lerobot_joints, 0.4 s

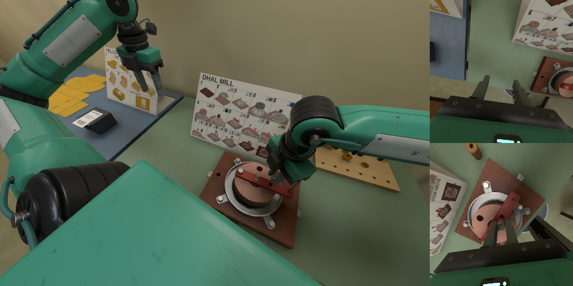R joints 102 18 -91 124 -79 86 -35, 375 8 169, 0 0 -100, -64 -77 0, 19. L joints 136 88 -103 122 110 -116 49, 368 460 300, 0 0 -100, 17 -99 0, 53. Torso joints 561. Base. Camera 118 45 547, 54 36 -76, 56 -83 0
{"right_j1.pos": 102.0, "right_j2.pos": 18.1, "right_j3.pos": -91.1, "right_j4.pos": 123.6, "right_j5.pos": -79.2, "right_j6.pos": 86.0, "right_j7.pos": -35.4, "right_grip.pos": 17, "left_j1.pos": 135.7, "left_j2.pos": 88.3, "left_j3.pos": -103.0, "left_j4.pos": 122.4, "left_j5.pos": 109.9, "left_j6.pos": -116.1, "left_j7.pos": 48.5, "left_grip.pos": 49, "t1.pos": 560.5, "forward.pos": 0.0, "left.pos": 0.0, "turn_left.pos": 0.0}

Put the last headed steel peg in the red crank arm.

{"right_j1.pos": 101.8, "right_j2.pos": 18.3, "right_j3.pos": -91.4, "right_j4.pos": 123.9, "right_j5.pos": -79.6, "right_j6.pos": 85.8, "right_j7.pos": -35.3, "right_grip.pos": 0, "left_j1.pos": 135.7, "left_j2.pos": 88.3, "left_j3.pos": -103.0, "left_j4.pos": 122.3, "left_j5.pos": 109.9, "left_j6.pos": -116.1, "left_j7.pos": 48.5, "left_grip.pos": 49, "t1.pos": 560.4, "forward.pos": -0.1, "left.pos": 0.1, "turn_left.pos": 0.0}
